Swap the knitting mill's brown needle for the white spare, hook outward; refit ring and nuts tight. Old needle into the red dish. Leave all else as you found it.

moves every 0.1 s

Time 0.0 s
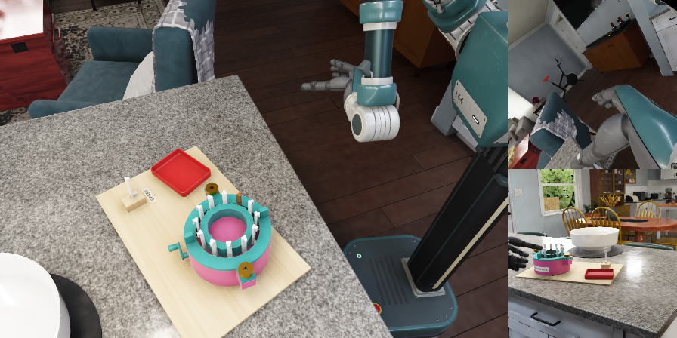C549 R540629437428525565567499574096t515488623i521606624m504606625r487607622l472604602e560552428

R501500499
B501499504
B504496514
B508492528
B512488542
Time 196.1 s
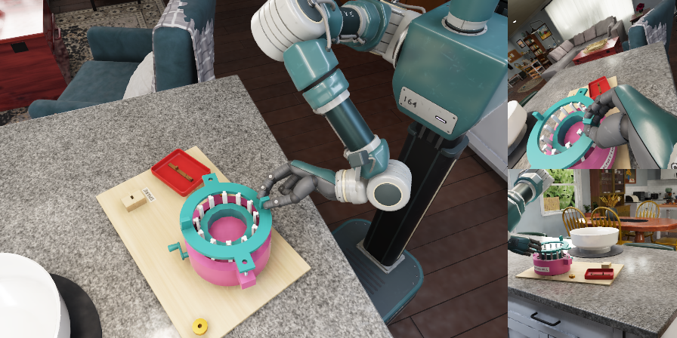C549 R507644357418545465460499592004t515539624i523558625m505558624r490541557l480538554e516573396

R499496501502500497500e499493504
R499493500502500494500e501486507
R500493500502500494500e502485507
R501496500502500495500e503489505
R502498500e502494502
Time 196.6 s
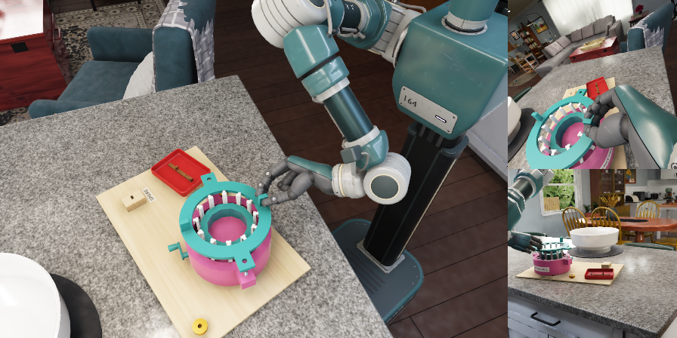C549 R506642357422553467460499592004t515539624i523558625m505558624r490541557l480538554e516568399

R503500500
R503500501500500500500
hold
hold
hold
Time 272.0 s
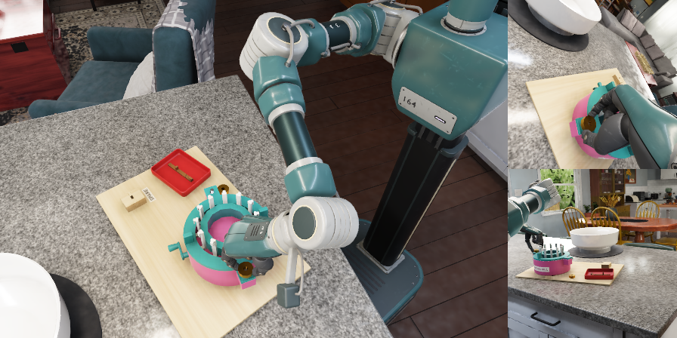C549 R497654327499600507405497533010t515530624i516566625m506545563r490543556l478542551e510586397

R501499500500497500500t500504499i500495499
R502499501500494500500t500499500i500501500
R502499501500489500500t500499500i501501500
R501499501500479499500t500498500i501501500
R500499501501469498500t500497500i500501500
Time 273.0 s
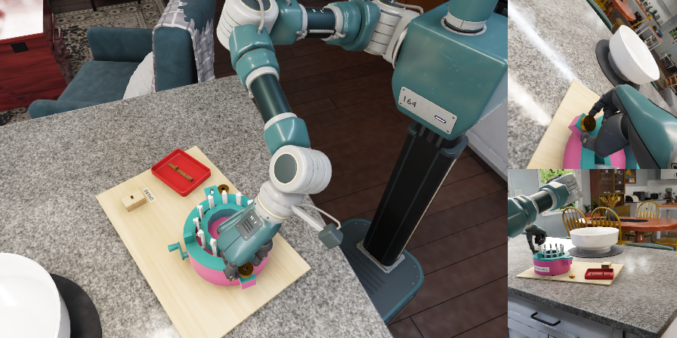C549 R497654327498600507420503440018t515524624i516570626m506544567r490541559l478541553e498583419

R501500500500474498500m500500506l500498504
R502500499500486499500r500500502l500500503
Rt501499500m500500502r500500502
Rm500500501r500500502l500500502
Rt500499500m500500501r500500502
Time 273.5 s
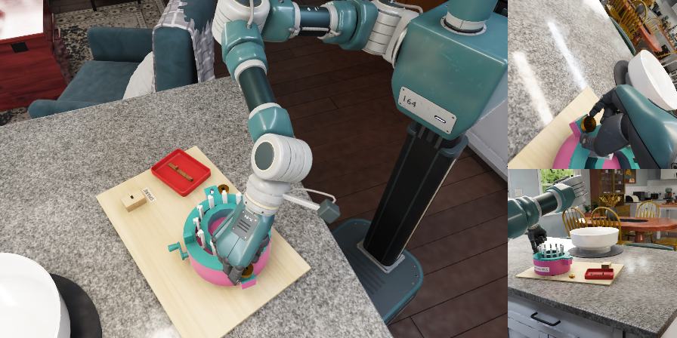C549 R496654327498600507437504422019t515523625i515571626m507543573r490541564l478540559e495585424

Rt500504500i500495500r500499503l501499501
R501500500500501500500t500506500i500494500
R501500500500502500500r500500501
R501500500500504500500t500507498i501491497
R502499500500505500500t501512496i502486495m500500497r500500497l500500498
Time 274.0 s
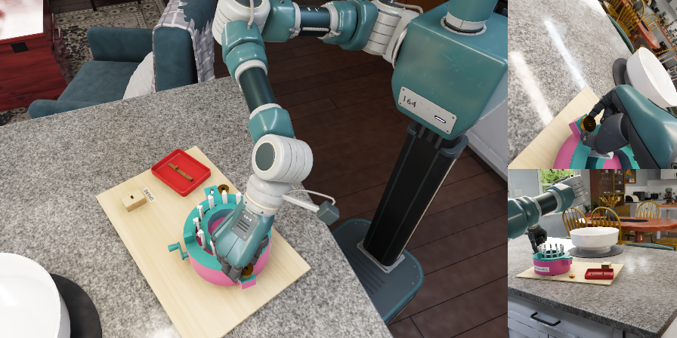C549 R496654327499600506434504425012t515528624i515566625m507543574r490540566l479539559e495585423

R502499500500504501500t501510497i502488496l501500497
R502499500500504501500t501514496i502485496m500500497r500500497
R502499500500509501500t502522493i503478492m500500497r500500497l501500497
R502499500500516501500t502523492i503476491m500500497r500500497
R502499500500520501500t503523492i504476491m500500497r500500497l500500498
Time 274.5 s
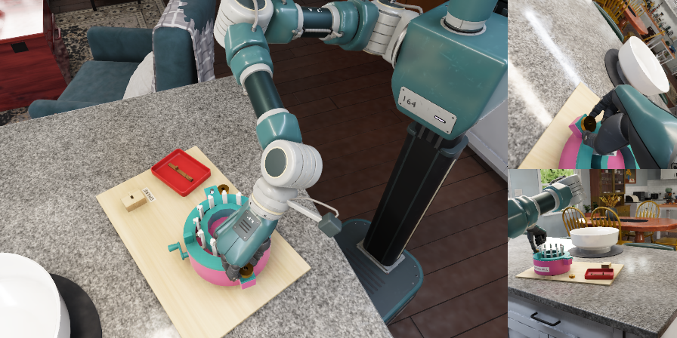C549 R496654327499600507422503438010t514529624i515565625m507543568r490540561l479539555e497584420

R502499501499519501500t504521493i504478492m500500497r500500497l500500498
R502498501499512501500t505522493i504477492m500500497l500501498
R502498501500505501500m500500497r500501498
Rt506520493i503478492l500501499
Rt505517495i502481494m500501498l500501499
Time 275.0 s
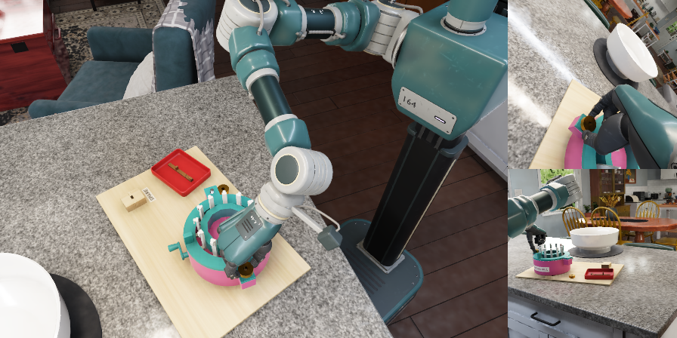C549 R496654327498600506414502450010t514529624i516565625m507544564r491540558l479540552e499583417

R502499500500501500500t504513497i501485496r499501499
R502499500500508500500t503511497i501487496m500501499l500501499
R502499500500515501500t503509498i502489497r500501499
R502499500500520501500t501507499i501492498r500501499l500501499
R502499500500520501500t501506499r500502499
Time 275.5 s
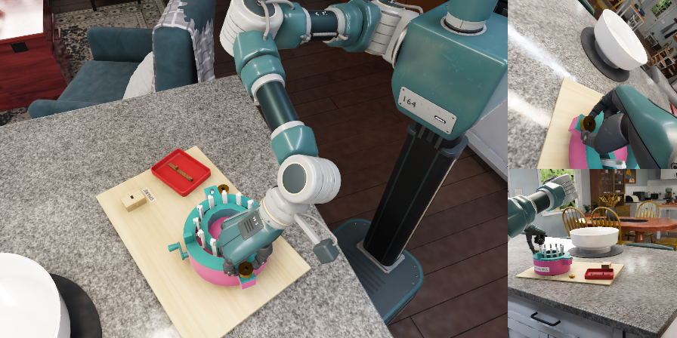C549 R497654327499600506405501470012t515528624i515565626m507545563r490542556l478542551e501583412

R502499500500513501500i501493498
Rt502505498m500500501r500501501l500500501
Rt503505499i501494499r500500501
Rt503507498i501492498m500500502l501499501
R502499500500502501500t503512497i501487496
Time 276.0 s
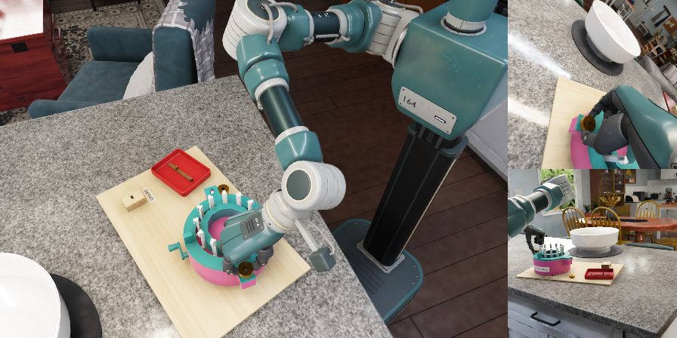C549 R497654327499600506403500477012t515528624i516566626m507545564r490543557l478541552e502583410

R502499500500508501500t503515496i502484495m499500500
R502499500500515501500m500500499
R502499500500520501500t503515496i502484495r500500499l500501499
R502499499500521501500m500500499
R502499500500514501500i502485496
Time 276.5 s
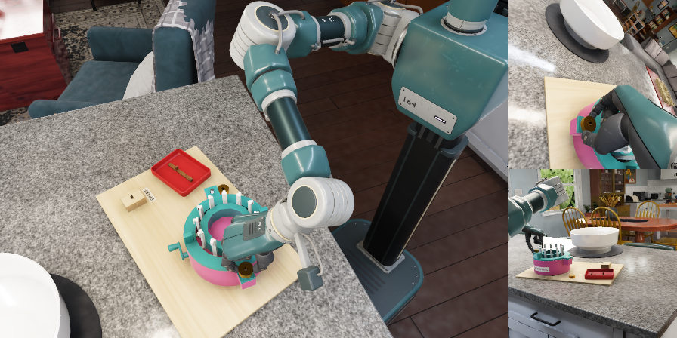C549 R497654327499600507400499505011t514529624i515565625m507545563r490543556l478542551e505585403

Rt504513496i502486496
Rt504512497i502486496
Rt504510498i501488497
R502499500500501500500t504509498i501490497
R502499500500508501500t504508498
R502499500500515501500t504507498i501492498
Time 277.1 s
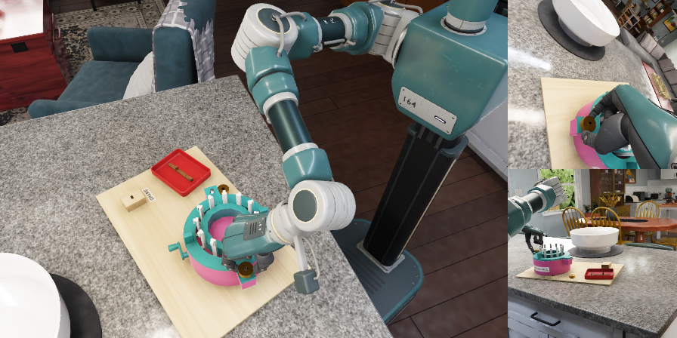C549 R497654327499600507401498511011t515529624i515565625m506545563r490543556l478542551e507585401

R502499499499520501500i501493498
R502499499499520502500t504509498i501491498
R502499500500514501500t504512497i501488497
Rt505514497i502486496
R502499501500501500500t505512497
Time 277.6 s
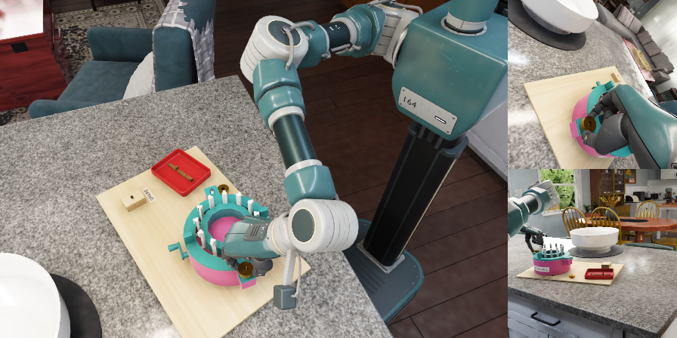C549 R497654327499600507407497536011t514529624i516565626m506545563r490543556l478542551e510587396

Rt505511497i501488496
Rt505509498i500490497
R502499500500501501500t505507499i500491498
R502499500500505501500t505508498
R502499500500510501500
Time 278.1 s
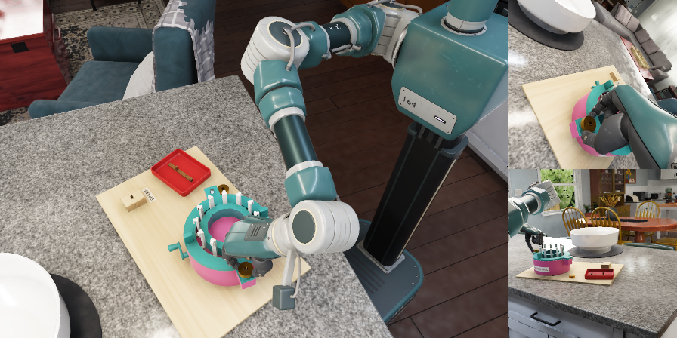C549 R497654327498600506408496540011t514529624i515565626m506545563r490543556l478542551e511587395

R502499500500508500500t505507499i501492498
Rt504505499i500494498m500500501r499500501l500499501
R502499501500501500500t503503500i500495499m500500502r500500502l500499502
Rt503502500i500496499m500500503r500499503l501499503
Rt502502499l501500501
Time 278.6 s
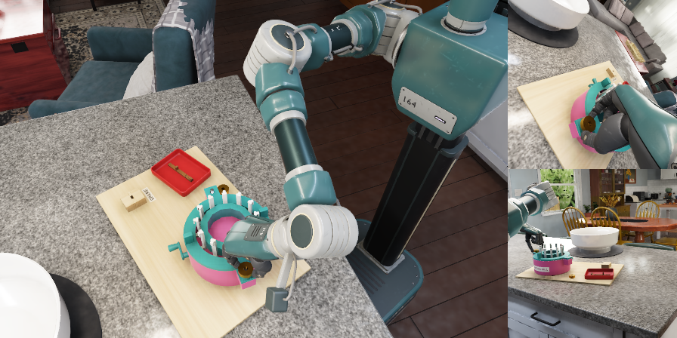C549 R497654327499600506411496545012t515528625i515566626m506544565r490542559l479541553e512588394

R501500500500499500500t500501500i500499500m500500499r500500499l500500499
R501500500500497500500t499500500i500501500
R502499500500494500500t500499500
R502499500500490500500t500498500i500502500
R501500501501480499500t500497500i500502500
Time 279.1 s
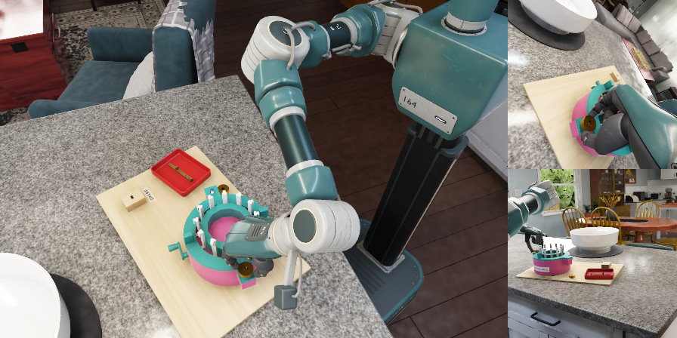C549 R497654327498600506406496534015t514527624i515569626m506544564r490542557l478541552e511587396

R500500501501471498500t500496500i500504500
R500500501501463498500i500503500m500500501r500500501l500500501
R501499501500460498500t501498500i500501500m500499505r500500503l501499504
R501499501500466498500m500499507r500499504l500499503
R501499501500476499500i500499499m500500506r500500504
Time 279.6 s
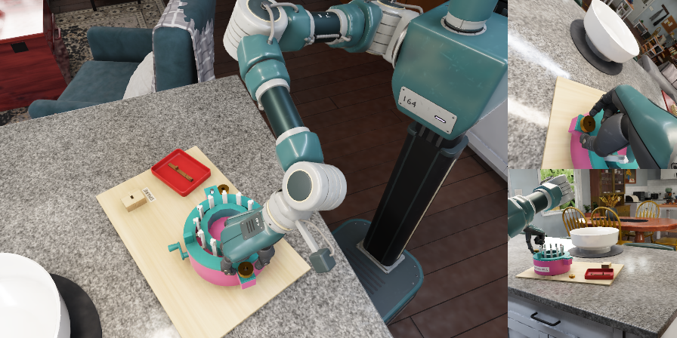C549 R496654327499600507403500474019t515523624i515571626m506543570r490541561l478540555e502584409

R502500500500487499500m500500505r500500503l500500502
Rm500500502
R501500499500500500500m500500502r500500502
R501499500l500500502
Rt500503500i500499500r500499503l501499503
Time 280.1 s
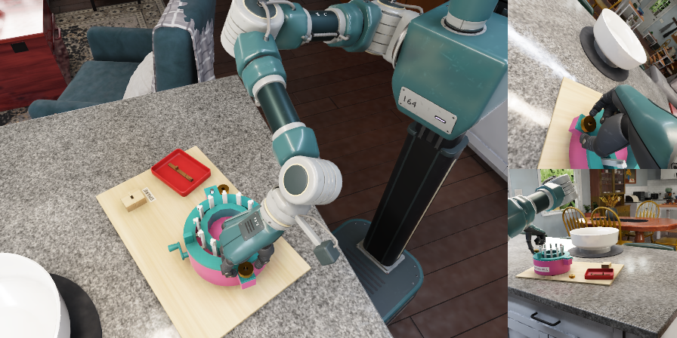C549 R497654327498600506406501467019t515523624i515571625m506543574r490542564l478540558e501583412

R501499500500501500500t500505500i500496500
R501500500500502500500t500505500r500499501
R502500499500504500500i500496500
R502500500500506501500t500501500i500501500
R502500500500507501500t501513496i501489497m500500499r500500499l500500499
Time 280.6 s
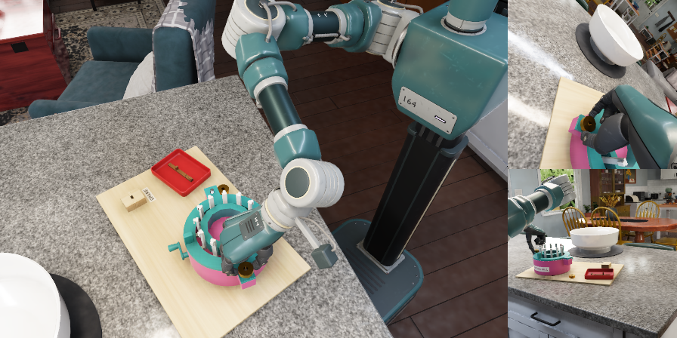C549 R497654327498600506404500473013t515528624i515568625m507543574r490540566l479539560e501584411

R502500500500507501500t503525491i504476492m500500497r500500497l500500497
R501499499500512501500t504533486i505468486l501500497
R501499499500517501500t505531487m500500497r500500497l501501497
R502499499499520501500t506532486m500500497r500500497l501501497
R502499500499519501500t508530488i503472488m500500497r500500497
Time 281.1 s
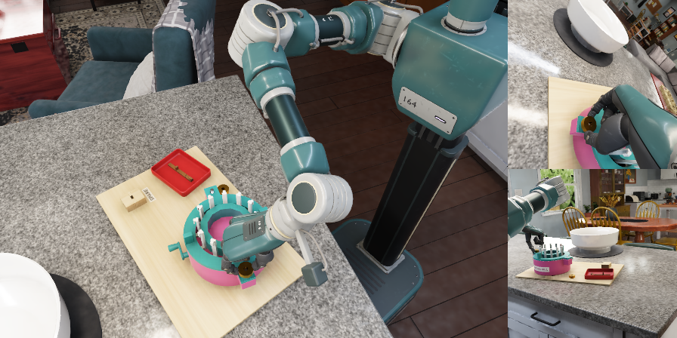C549 R497654327499600506400499499008t510531623i517565625m507543569r490540561l479540555e505584405

R502499501500512501500t510527490i502475490m500500497r500500497l500500498
R502499501t511524492i502478492m500500497r500500497l500500498
R502499501500501500500t510520493i503482494m500500497l500500498
Rt508516495i502486496m500500497r499501498l500501498
Rt505511497i501491497
Rt501504499i500497499m500500501r500500501l500500501
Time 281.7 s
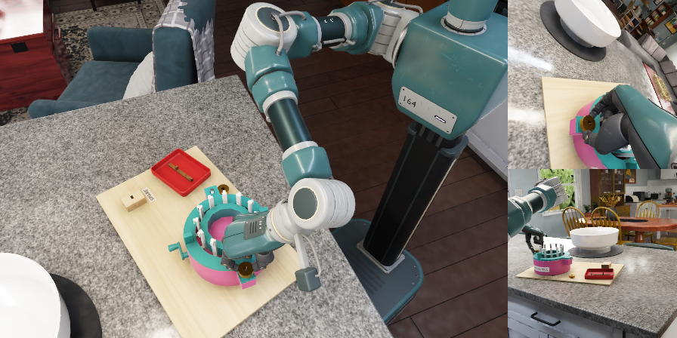C549 R497654327499600506400498507010t512530624i515566625m507543564r490541557l479541552e506585403

Rt499500500i500499500m500500502
Rt500499500i500501500
Rt501499500i500501500
Rt501498500i500502500
Rt502494500i500505500m500500502r500500501l500499501
Rt503493500i500505500m500500505r500500502l501499502
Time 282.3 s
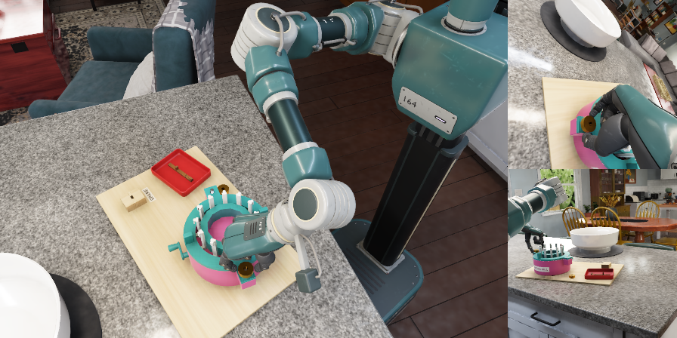C549 R497654327499600506400498507018t512524624i515571625m507543567r490540559l479539554e506585403

Rt502496500i500503500m500500506l501498503
Rt502499500i500499500m500500505r500500502
R501498500i500499500m500500503r500500502l500500502
R502492499r500500502l500500502
R502483499m500500501r500500502
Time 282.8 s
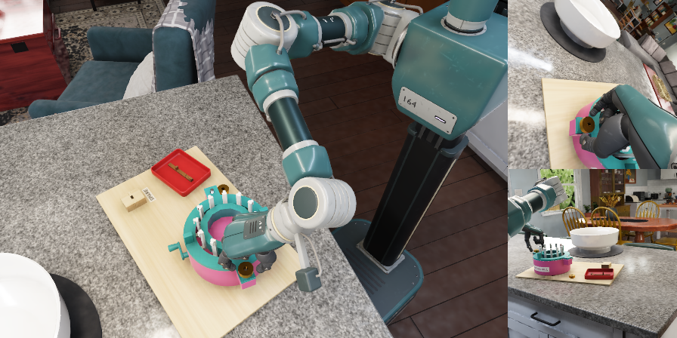C549 R497652327499600506400498507021t515522624i515572625m507543573r491540563l479538557e506584403

R501473503r500500502l500500502
R500465509500499500500r500500502
R496465525499497501500r500500502e491476528
R493471540498496501500l500501501
R489481551498496500500
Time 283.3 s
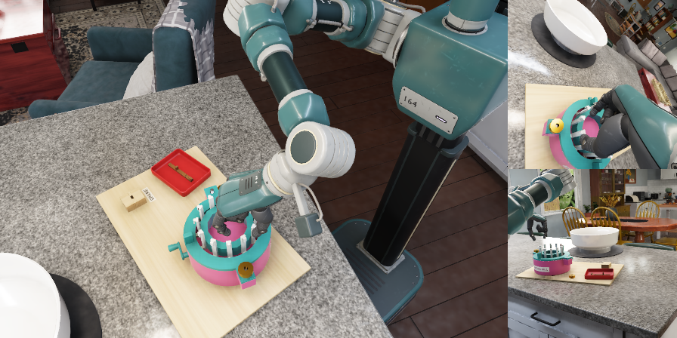C549 R494637338497600504400497503021t515522624i515572625m507543574r491540566l479539559e503574414

R488490555498496500500
R488496556499496500500
R489500555499496500500
R489503554499495500500
R489508554499495500500
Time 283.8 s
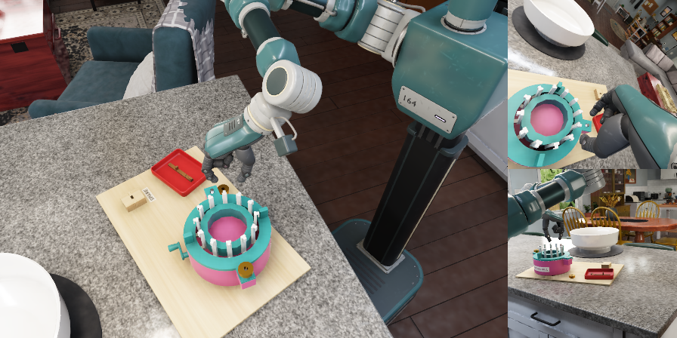C549 R487636367497600501400497495021t515522624i515572625m507543574r491540566l479539560e495573446

R490518550498495500500
R492530544498495500500
R494541533498495500500e500524540
R495547524498496500500
R497547517499497500500
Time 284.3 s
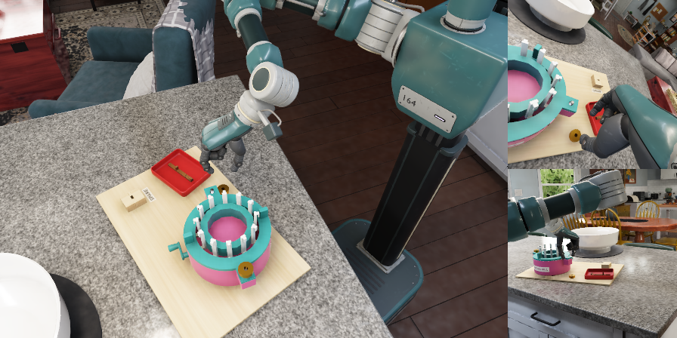C549 R483655386498600497401497486021t515522624i515572625m507543574r491540566l479539560e494584470

R499543513499497500500
R500534508
R501524504
R501512500
hold
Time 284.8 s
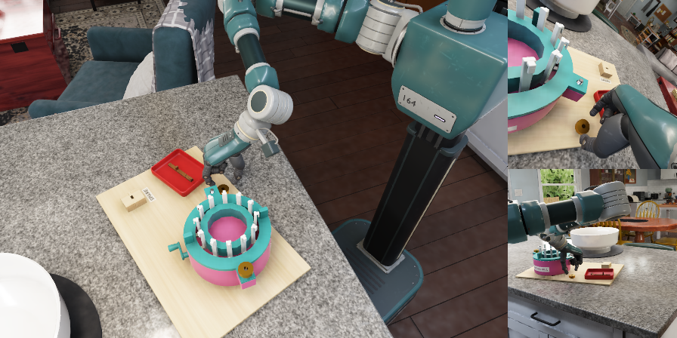C549 R482668389497600496401497484021t515522624i515572625m507543574r491540566l479539560e493593473

hold
hold
R501505500
R500512500
R501515500
R501513500
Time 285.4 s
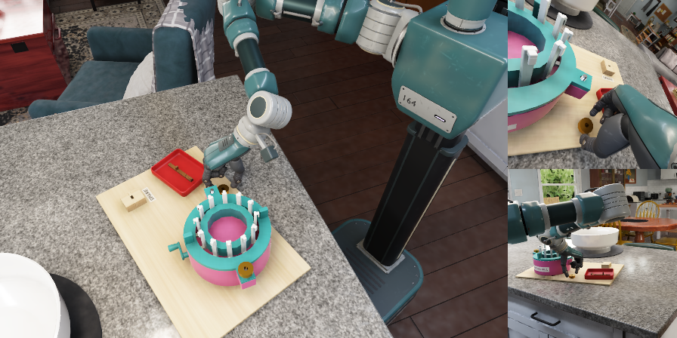C549 R482672389498600496401497484021t515522624i515572625m507543574r491540566l479539560e492594472

R502508500
R501502500
hold
hold
Rt500504500i500496500
R501499500500499501500
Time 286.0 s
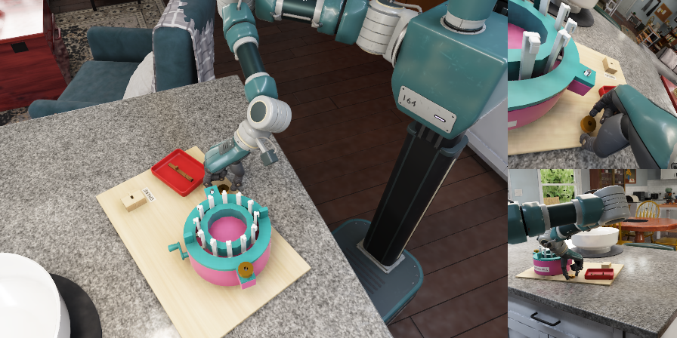C549 R482674389497600496401497484018t515524624i515570625m507543574r491540566l479539560e492595471

Ri500496500
Rt500503500i500496500
hold
Rt500503500i500496500
Rt500503500i500501500
Ri501496499
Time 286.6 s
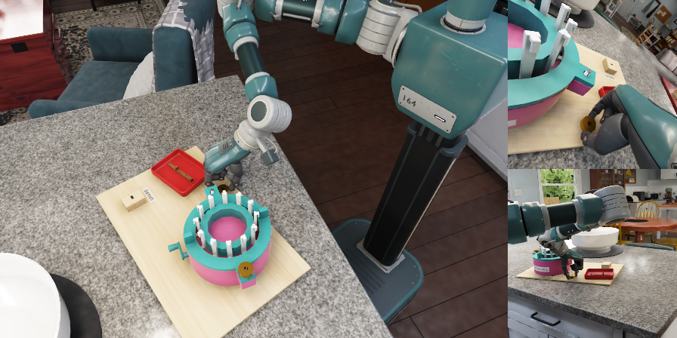C549 R482674389497600496401496483012t515528624i515567625m507543574r491540566l479539560e492595472

Rt501506498i501493498m499500499r499500499l500500497
hold
Rr500500499
Rt500505499l501499498
hold
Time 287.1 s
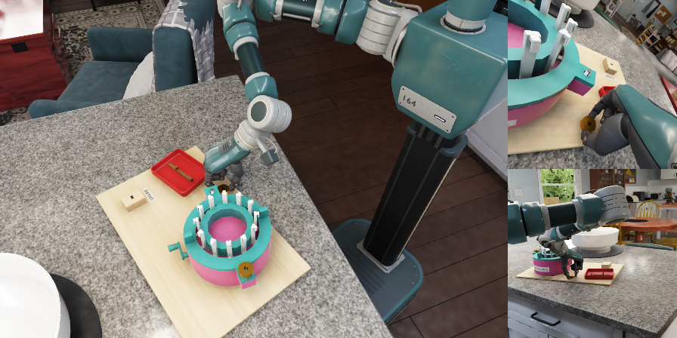C549 R482674389497600496401496483011t515528624i515565625m506543573r490540565l479539556e492595472

hold
hold
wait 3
R502492500e501494503
R502484500
R501476499500496500500
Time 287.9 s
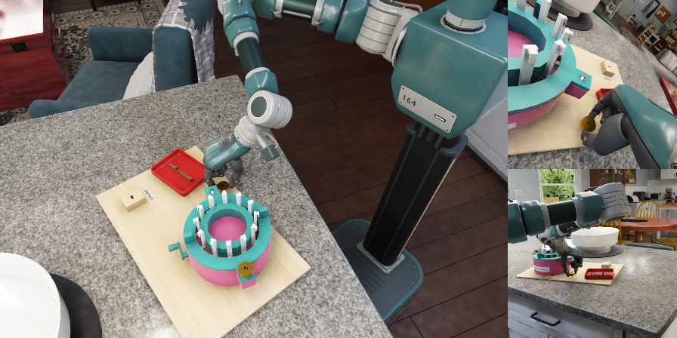C549 R482670389497600496402496483011t515528624i515565625m506543573r490540565l479538556e493593472

R501473498500491500500
R500472496500486500500
R500476495500482500500
R500478495500481500500
R500478495500481500500
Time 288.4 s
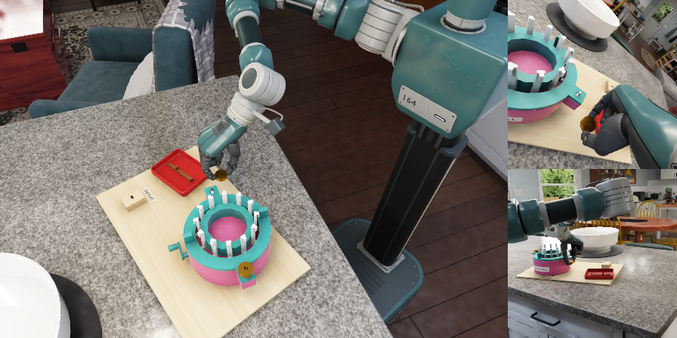C549 R481657387499600495410497456011t515528624i515565625m506543573r490540565l479538556e496590481

R500478495499480500500
R499479495499480500500e508497515
R499480494500480501500e507494512
R499482491500481501500
R498487488500481500500
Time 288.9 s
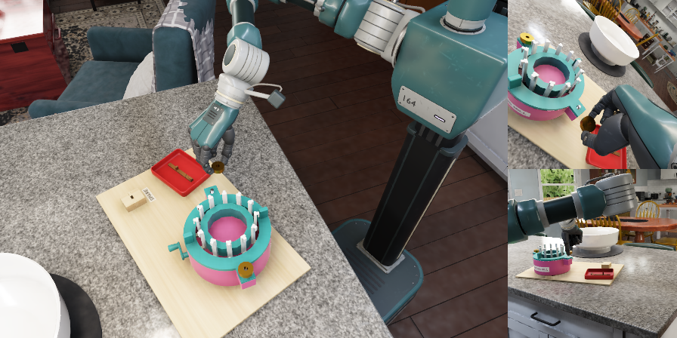C549 R480648384500600495430496428011t515528624i515565625m506543573r490540565l479538556e499588487

R497492485500481500500
R496497482500481500500
R496499481500482500500
R497500484500485500500
R498501488499489501500
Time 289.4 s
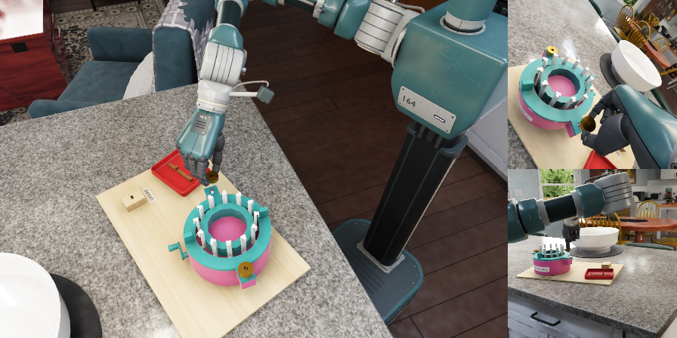C549 R477647375503600495455497411011t515528624i515565625m506543573r490540565l479538556e497586482

R500506493499493501500
R501510497500497500500
R502508500
R501503500500500500500
hold
R502499500
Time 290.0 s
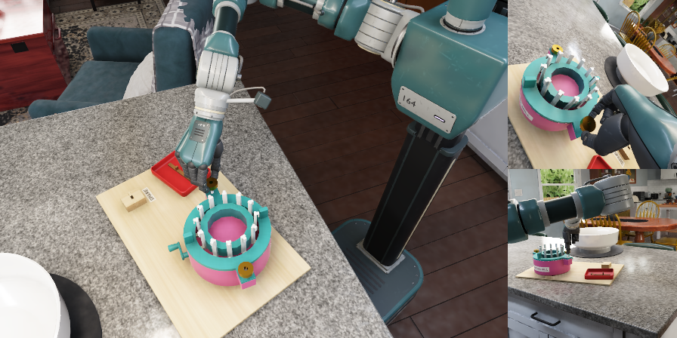C549 R477650374503600495459497409011t515528624i515565625m506543573r490540565l479538556e496588480

R502500500
R501503500
R501505499
R501505499
R502504499
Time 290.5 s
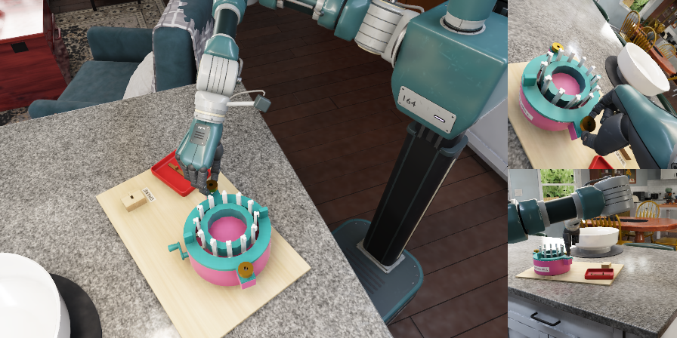C549 R477652374503600495459497409011t515528624i515565625m506543573r490540565l479538556e496588480

R502503500
R502502500
R502501500
hold
hold
R502499500t500501500i500501500m500500502r500500501l500501504
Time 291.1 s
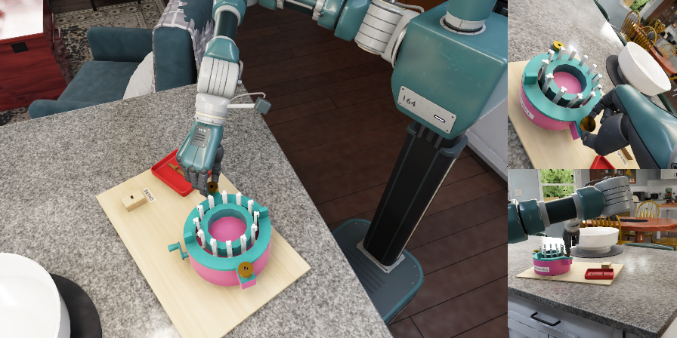C549 R477653374503600495459497409011t515528624i515565625m506543573r490540565l479538556e496589480

R502499500500502500500t501506499i501495499m500501500r499500500l500501503
R503499500500504500500t501512497i501489497m500500497r500500497l500501499
R503499500500508500500t501513497i501487497
R503500500501520499500m500500497r500500497e498502496
R502500500501533498500t502512497i502487496m500500497r500500497l501501498
